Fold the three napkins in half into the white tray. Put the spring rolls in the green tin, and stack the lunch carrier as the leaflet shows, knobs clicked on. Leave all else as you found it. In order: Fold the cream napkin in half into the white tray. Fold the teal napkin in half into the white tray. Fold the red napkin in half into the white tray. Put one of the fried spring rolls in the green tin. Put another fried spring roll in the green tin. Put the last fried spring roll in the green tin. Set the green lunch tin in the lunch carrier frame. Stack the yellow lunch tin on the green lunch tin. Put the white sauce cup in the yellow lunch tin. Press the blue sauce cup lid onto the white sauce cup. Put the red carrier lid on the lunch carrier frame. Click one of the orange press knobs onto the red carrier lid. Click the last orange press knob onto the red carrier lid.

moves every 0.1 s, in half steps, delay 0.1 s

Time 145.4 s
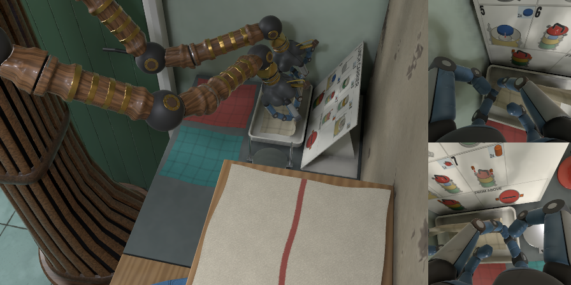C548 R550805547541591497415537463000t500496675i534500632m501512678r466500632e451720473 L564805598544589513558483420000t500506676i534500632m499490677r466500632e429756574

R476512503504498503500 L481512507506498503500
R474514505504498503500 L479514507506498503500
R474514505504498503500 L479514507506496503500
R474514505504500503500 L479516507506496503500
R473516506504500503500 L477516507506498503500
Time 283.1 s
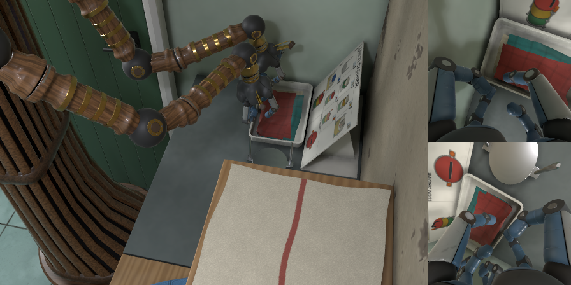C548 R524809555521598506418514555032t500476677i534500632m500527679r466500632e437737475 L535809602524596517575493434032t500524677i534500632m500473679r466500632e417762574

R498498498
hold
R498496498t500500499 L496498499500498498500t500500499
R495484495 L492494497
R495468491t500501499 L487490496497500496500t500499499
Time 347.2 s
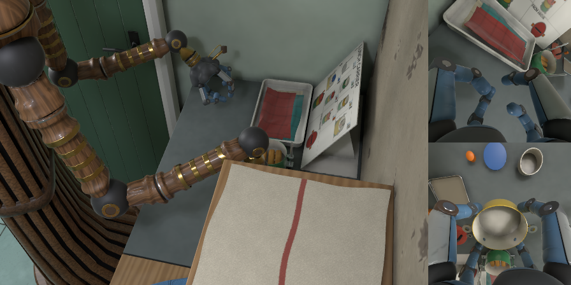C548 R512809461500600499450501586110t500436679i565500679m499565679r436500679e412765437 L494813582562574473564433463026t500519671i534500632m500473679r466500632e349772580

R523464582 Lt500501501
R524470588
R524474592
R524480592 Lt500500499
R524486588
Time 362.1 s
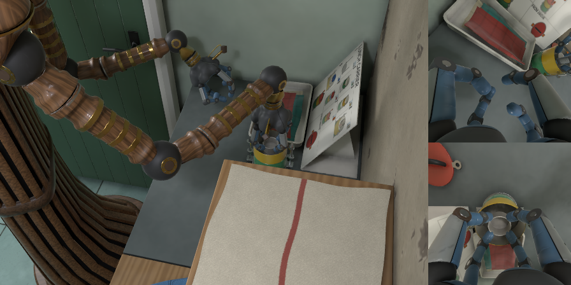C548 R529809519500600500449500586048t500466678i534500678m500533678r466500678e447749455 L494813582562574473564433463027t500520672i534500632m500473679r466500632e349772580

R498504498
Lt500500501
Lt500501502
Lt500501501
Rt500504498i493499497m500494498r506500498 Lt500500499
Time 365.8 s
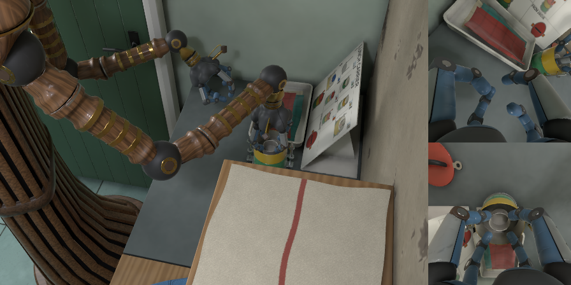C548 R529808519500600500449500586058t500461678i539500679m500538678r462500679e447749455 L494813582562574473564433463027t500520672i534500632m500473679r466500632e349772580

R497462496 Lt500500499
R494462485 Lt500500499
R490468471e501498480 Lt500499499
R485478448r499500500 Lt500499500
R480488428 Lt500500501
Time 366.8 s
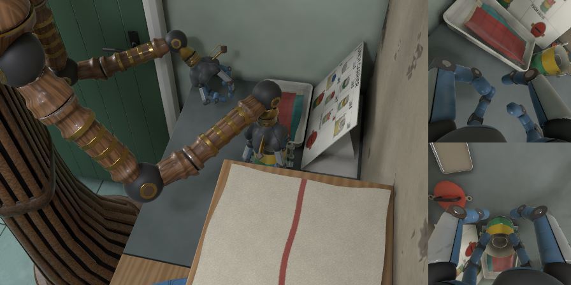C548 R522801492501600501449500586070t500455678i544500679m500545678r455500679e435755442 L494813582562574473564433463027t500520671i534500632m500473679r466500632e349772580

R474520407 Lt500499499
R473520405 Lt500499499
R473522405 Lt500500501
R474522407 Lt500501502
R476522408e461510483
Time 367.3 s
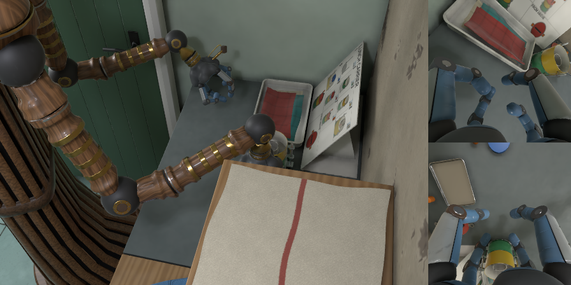C548 R516807466501600501449500586070t500455678i544500679m500545678r455500679e420762436 L494813582562574473564433463027t500519672i534500632m500473679r466500632e349772580

R476524410 Lt500500499
R476526412 Lt500501500
R477526416 Lt500500499
R478526422 Lt500499499
R480524428 Lt500499499
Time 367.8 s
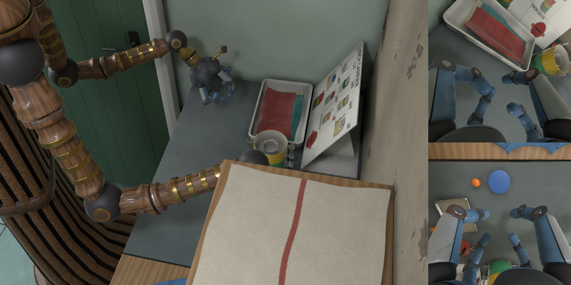C548 R509814441500600501449500586070t500455678i544500679m500545678r455500679e408765434 L494813582562574473564433463027t500520672i534500632m500473679r466500632e349772580

R481524436 Lt500500501
R484526444 Lt500501502
R485526449 Lt500501501
R486524457 Lt500500499
R490520467 Lt500501500
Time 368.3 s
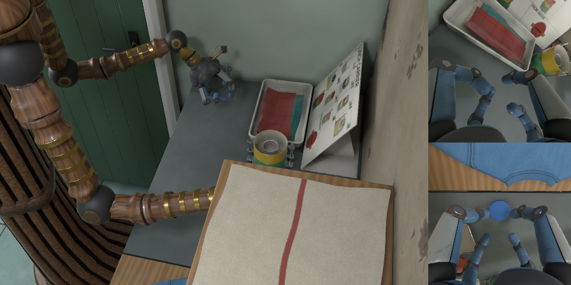C548 R505822425500600500449500586070t500455678i544500679m500545678r455500679e403766433 L494813582562574473564433463027t500520672i534500632m500473679r466500632e349772580

R494510485 Lt500500499
Lt500499499
hold
Lt500500501
Lt500501502
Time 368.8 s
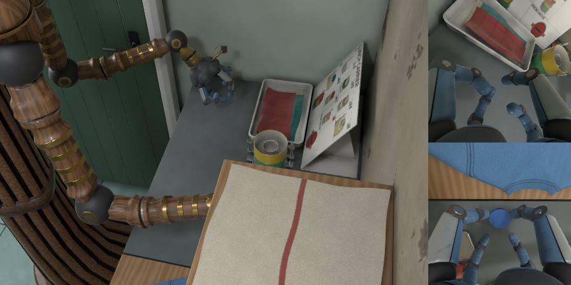C548 R505824421500600500449500586070t500455678i544500679m500545678r455500679e402767433 L494813582562574473564433463026t500519671i534500632m500473679r466500632e349772580

Lt500501501
Lt500500499
Lt500501500
Lt500500499
Lt500499499
hold
Lt500500501
R498500502 Lt500501502
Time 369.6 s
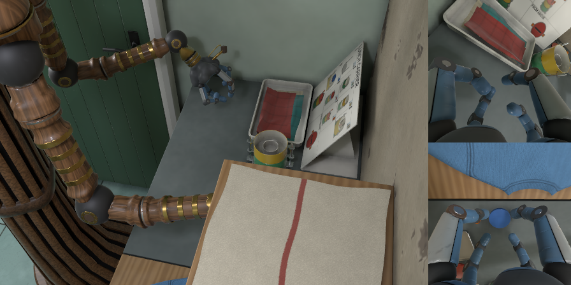C548 R505824421500600500449500586070t500455678i544500679m500545678r455500679e402767434 L494813582562574473564433463026t500519671i534500632m500473679r466500632e349772580

R498506502 Lt500501501
R496512501 Lt500500499
R496516501 Lt500500499
R498518500
R498520502 Lt500499499
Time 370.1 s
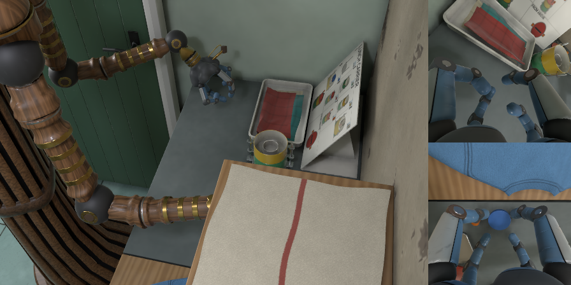C548 R505827421500600500449500586070t500455678i544500679m500545678r455500679e401767434 L494813582562574473564433463027t500520671i534500632m500473679r466500632e349772580

R498518502
R498514500 Lt500500501
R498506500 Lt500501502
Lt500501501
R498498500 Lt500500499
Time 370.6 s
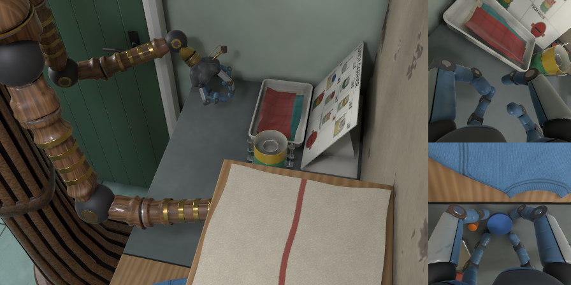C548 R505832421500600500449500586070t500455678i544500679m500545678r455500679e401767435 L494813582562574473564433463027t500520672i534500632m500473679r466500632e349772580

Lt500500499
hold
Rt500504500i495500500m500495500r505500500 Lt500499499
Rt500510500i489500500m500490500r511500500 Lt500499500
Rt500510500i488500500m500489500r512500500 Lt500500501
Rt500500501i498500499m500499499r502500499 Lt500501502
Rt500501499i495500497m500496498r505500497 Lt500501501
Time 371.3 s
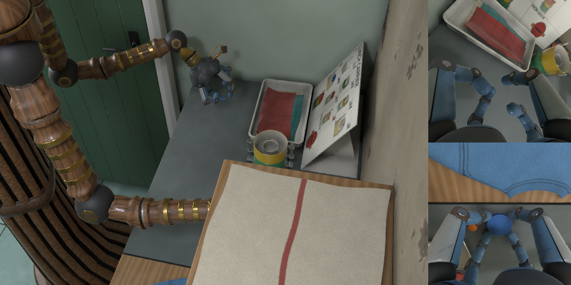C548 R505832421500600500449500586056t500463679i537500679m500538679r462500679e401767435 L494813582562574473564433463026t500519671i534500632m500473679r466500632e349772580

Rt500505497i490500495m500491496r510500495 Lt500500499
Rt500507497i488500496m500489497r511500496 Lt500501500
Ri489500496 Lt500500499
Rm500491497 Lt500499499
Rt500502499i494500498m500496498r506500498
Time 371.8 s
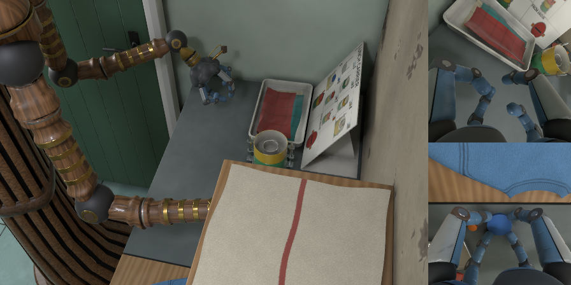C548 R505832421500600500449500586053t500463678i536500678m500536678r463500678e401767435 L494813582562574473564433463027t500520672i534500632m500473679r466500632e349772580

Ri495500498 Lt500500501
R498492500 Lt500501502
R498482500 Lt500501501
R498472502e504496487
R499464504 Lt500501500
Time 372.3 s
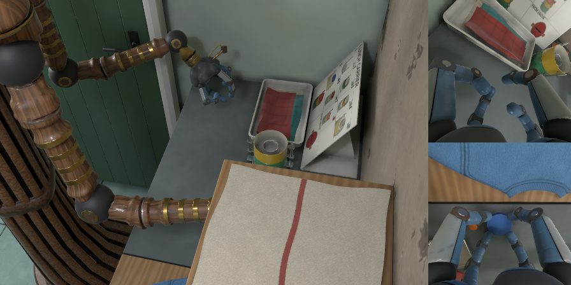C548 R505830421500600500449500586054t500463678i537500678m500536678r463500678e401767435 L494813582562574473564433463027t500520673i534500632m500473679r466500632e349772580

R500462514 Lt500500499
R504462532
R508464547 Lt500499499
R512464557
R512466563t500502500r506501498 Lt500501501
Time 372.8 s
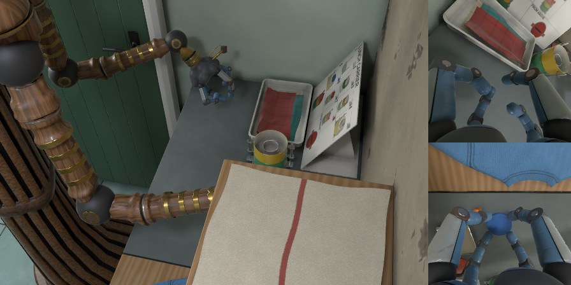C548 R506821427501600500449500586054t500463678i537500678m500536678r463499678e403766434 L494813582562574473564433463027t500520671i534500632m500473679r466500632e349772580

R513466565i494501498 Lt500500501
R513468567t500503499i495500499m500496499r504500499 Lt500499499
R516468573t500504499i495500499m500495499r504500499 Lt500500499
R516470577t500502502i501500503m500501503r499500503 Lt500500499
R519472580t500500502m500502503r498500503 Lt500499499
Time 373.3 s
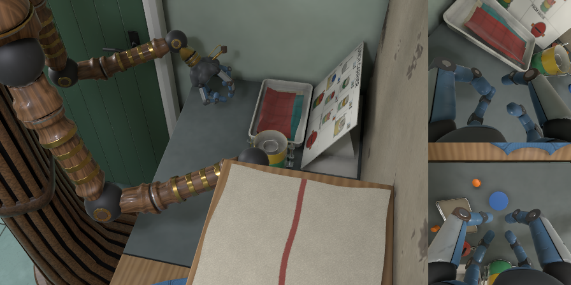C548 R511812446500600499450501586044t500467677i529500676m500530676r470500676e409765434 L494813582562574473564433463026t500519671i534500632m500473679r466500632e349772580

R516476575t500498501i503500502m500503502r497500502 Lt500499500
R508484543t500501500m500500501 Lt500500501
Lt500501502
Lt500501501
R498498498500500500500t500497500i503500500m500502500r497500500 Lt500500499
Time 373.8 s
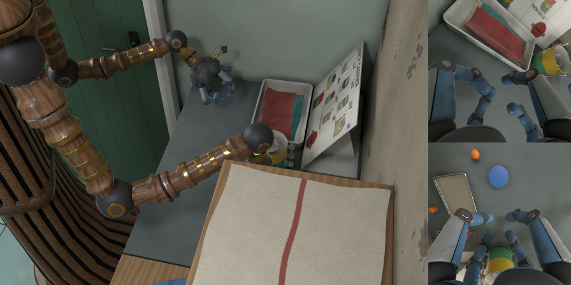C548 R514807460500600499450501586045t500468679i532500679m500533679r468500679e416763435 L494813582562574473564433463027t500519672i534500632m500473679r466500632e349772580

R497502492t500491500i509500500m500508499r492500500 Lt500501500
R494510483t500489500i512500500m500511499r489500500 Lt500500499
R492516469m500509500 Lt500499499
R491522459 Lt500499499
R488528455 Lt500500501
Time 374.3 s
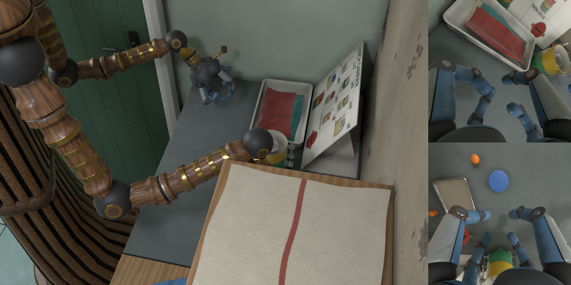C548 R513810456500600499449500586065t500458679i542500678m500542678r458500678e414763435 L494813582561574473564433463027t500519671i534500632m500473679r466500632e349772580

R488532453 Lt500501502
R488536453
R488538455500500500500 Lt500500499
R489538461 Lt500501500
R490536467 Lt500500499
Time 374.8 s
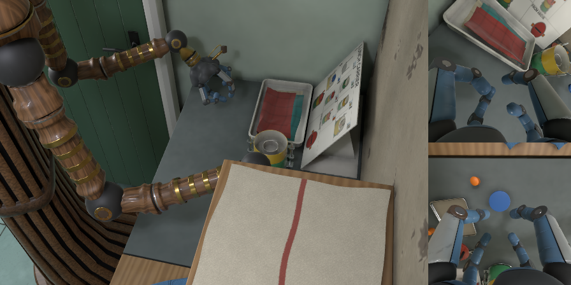C548 R511819443500600500449500586067t500457679i544500679m500543679r456500679e408765435 L494813582562574473564433463027t500520672i534500632m500473679r466500632e349772580

R491528477 Lt500499499
R494522483 Lt500499499
R495512491 Lt500500501
Lt500501502
Lt500501501
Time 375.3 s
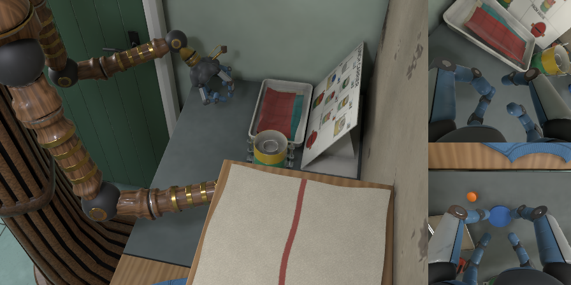C548 R509827437500600500449500586067t500457679i544500679m500543679r456500679e405766436 L494813582562574473564433463026t500519671i534500632m500473679r466500632e349772580

Lt500500499
R498498500 Lt500501500
R495506491 Lt500500499
R493516481 Lt500499499
R494518487
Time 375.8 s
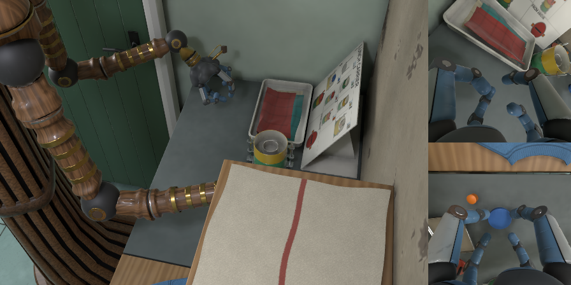C548 R509828435500600500449500586067t500457679i544500679m500543679r456500679e405766436 L494813582562574473564433463027t500520672i534500632m500473679r466500632e349772580

R496516497 Lt500500501
R496512501 Lt500501502
R498508502 Lt500501501
R498506502 Lt500500499
R498506502 Lt500501500
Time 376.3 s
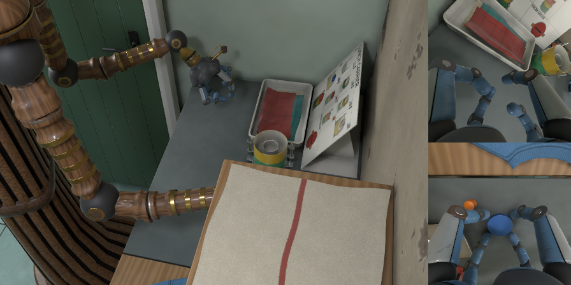C548 R509832434500600500449500586067t500457679i544500679m500543679r457500678e404767436 L494813582562574473564433463027t500520672i534500632m500473679r466500632e349772580

Lt500500499
Rr499500501 Lt500499499
Rm500501501
Rt500499501 Lt500500501
Rt500501501i499500501m500499501r501500501 Lt500501502
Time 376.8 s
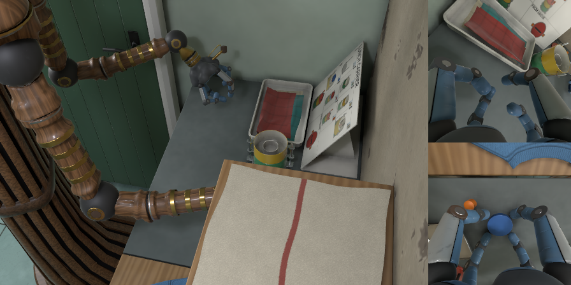C548 R509832434500600500450500586067t500457679i544500678m500543678r457500678e405766436 L494813582562574473564433463026t500519671i534500632m500473679r466500632e349772580

Rt500507500i493500500m500493500r506500500 Lt500501501
R496504501t500505500i490500500m500495500r505500500 Lt500500499
Rt500506500i494500500m500494500r506500500 Lt500500499
Rt500505500i495500500m500494500r505500500
Ri500500499r500499500 Lt500499499
R498506500t500502499i500500499m500493499r500500499
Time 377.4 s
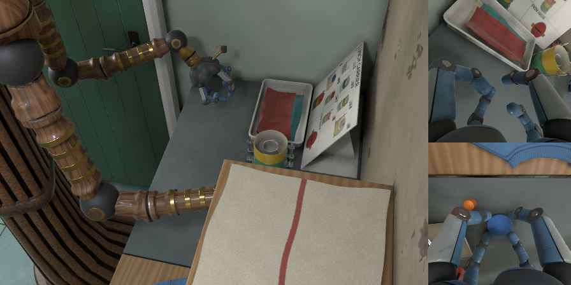C548 R508832434500600500449500586060t500462680i538500679m500542680r462500679e404766436 L494813582562574473564433463027t500520671i534500632m500473679r466500632e349772580

Rt500503499i497500499m500496499r503500499 Lt500500501
Rt500505498i492500498m500492497r509500497 Lt500501502
Rt500508497i489500497m500489496r512500496 Lt500501501
Rm500488496 Lt500500499
Lt500500499
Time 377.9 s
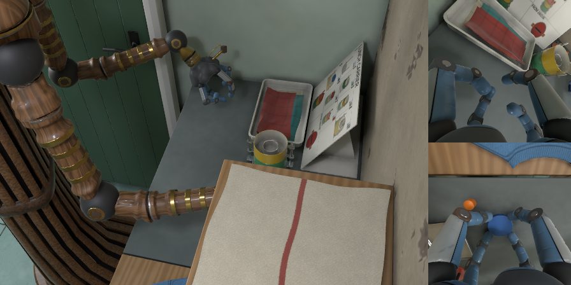C548 R509832434500600500449500586055t500465679i537500679m500540679r463500679e405766436 L494813582562574473564433463027t500520672i534500632m500473679r466500632e349772580

Rr510500497
Lt500499499
Lt500499500
Lt500500501
R498500500 Lt500501502
R498496500 Lt500501501
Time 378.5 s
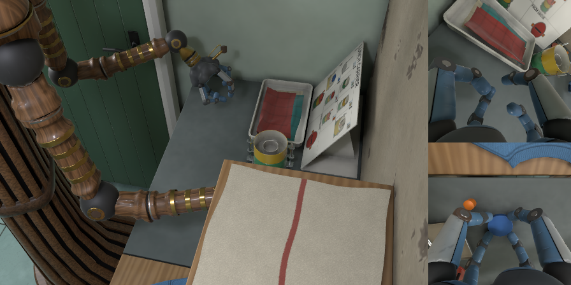C548 R509832434500600500449500586055t500466679i537500679m500540679r463500679e405766436 L494813582562574473564433463027t500519672i534500632m500473679r466500632e349772580

R498492500 Lt500500499
R498488500 Lt500501500
R496486501t500505499m500493498r509500497 Lt500500499
R496490501t500502500m500496499 Lt500499499
R498492500t500501500i494501498m500496499r506500498
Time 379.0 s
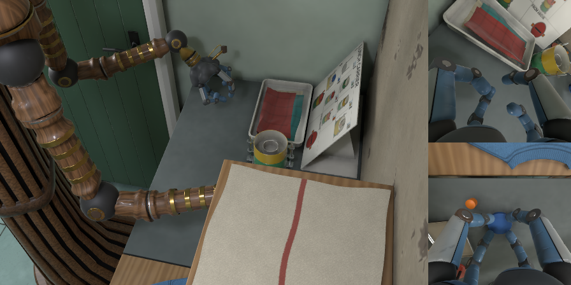C548 R508830434500600500449500586043t500471677i532499678m500533677r468500678e404767436 L494813582562574473564433463027t500520672i534500632m500473679r466500632e349772580

Rt500495502i502501502m500501502r498500502 Lt500500501
Rt500495502 Lt500501502
Lt500501501
Ri501500500r499500500
Lt500501500
Lt500500499
R498494500
R498482500 Lt500499499
